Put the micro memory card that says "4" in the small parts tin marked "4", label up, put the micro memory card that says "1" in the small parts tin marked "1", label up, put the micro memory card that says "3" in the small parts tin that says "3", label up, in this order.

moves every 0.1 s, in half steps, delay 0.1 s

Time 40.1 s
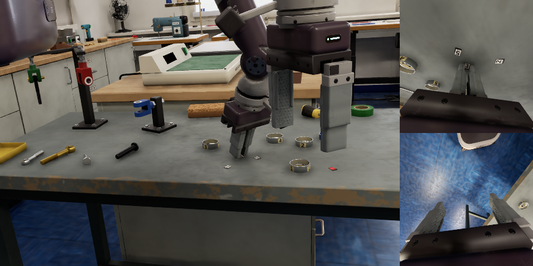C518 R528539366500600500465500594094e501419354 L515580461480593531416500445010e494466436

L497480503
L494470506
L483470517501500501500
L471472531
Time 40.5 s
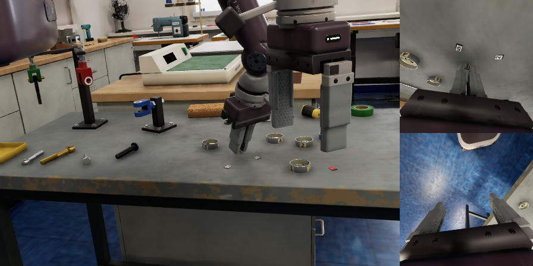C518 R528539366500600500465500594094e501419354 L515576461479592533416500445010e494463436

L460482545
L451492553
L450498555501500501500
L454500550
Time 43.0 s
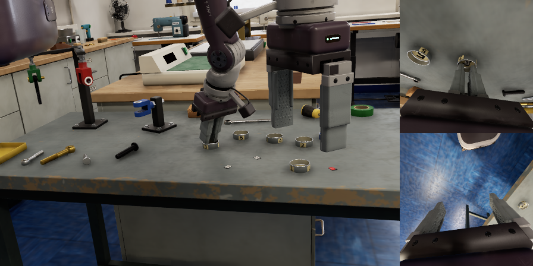C518 R528539366500600500465500594094e501419354 L499577480478591534416500445013e489460451

hold
Re493508496 L499492499
L499482499
L499466499
L501450496
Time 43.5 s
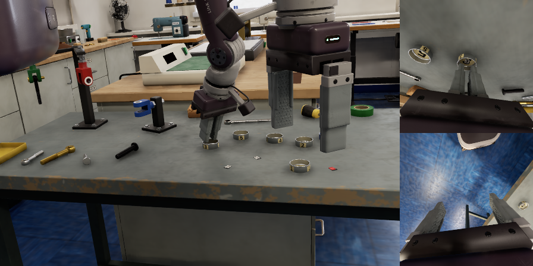C518 R528539366500600500465500594094e500420353 L499575480478591534416500445013e489459451

L503438492
L504430490500500500532
L504436490
L503448489
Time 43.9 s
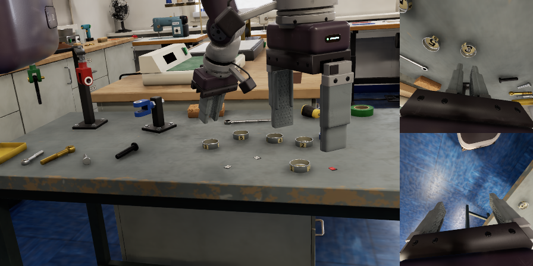C518 R528539366500600500465500594094e500420354 L500562479479591534416501445034e488447449

L503464492
L501478496
L499490499
hold
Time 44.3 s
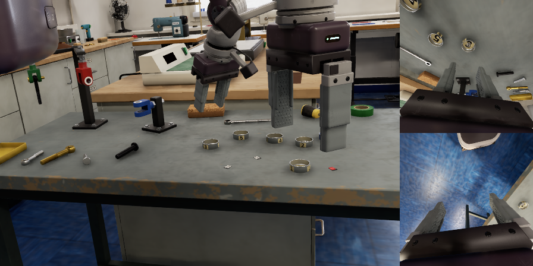C518 R528539366500600500465500594094e500420354 L501556478478591534416501445045e487440448

L499498499
hold
hold
hold
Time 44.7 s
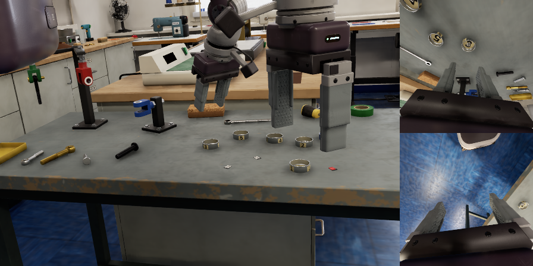C518 R528539366500600500465500594094e500420354 L501555477478591534416500445045e487440447

hold
hold
hold
hold
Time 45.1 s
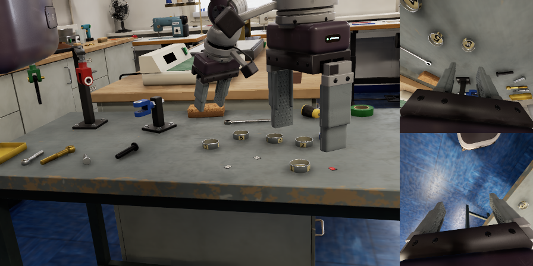C518 R528539366500600500465500594094e500420354 L501556477478591534416500445045e487440447

done
